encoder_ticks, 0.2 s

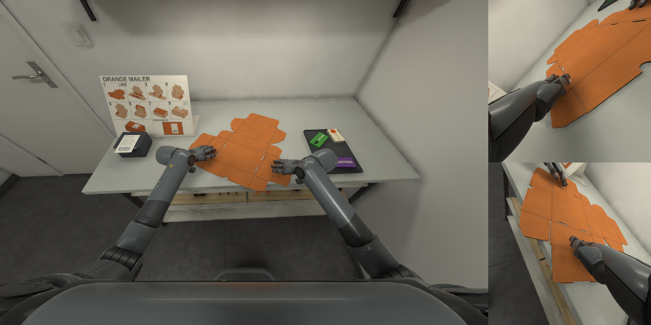R joints 4 28 -20 110 30 -74 -4, 509 -200 822, -11 -8 -99, 83 53 -14, 31, tips 58 103 74, 33 143 97, 6 157 95, -22 146 96. L joints 12 19 -14 92 29 -58 -11, 606 206 803, 6 -2 -100, -89 45 -6, 30, tips 58 -103 74, 33 -143 94, 6 -156 98, -22 -145 97. Torso joints 696. Base. Head 0 52. Camera 124 0 1444, 62 0 -79, 0 -100 0
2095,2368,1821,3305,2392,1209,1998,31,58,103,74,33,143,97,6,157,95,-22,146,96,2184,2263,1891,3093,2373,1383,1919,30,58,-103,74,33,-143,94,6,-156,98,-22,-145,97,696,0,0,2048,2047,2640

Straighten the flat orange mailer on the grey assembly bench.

2095,2392,1825,3301,2446,1201,1939,16,58,103,74,33,143,95,6,149,104,-22,145,96,2095,2246,1887,3188,2287,1359,1994,27,59,-103,74,33,-143,93,6,-148,107,-22,-143,98,696,0,0,2048,2047,2639
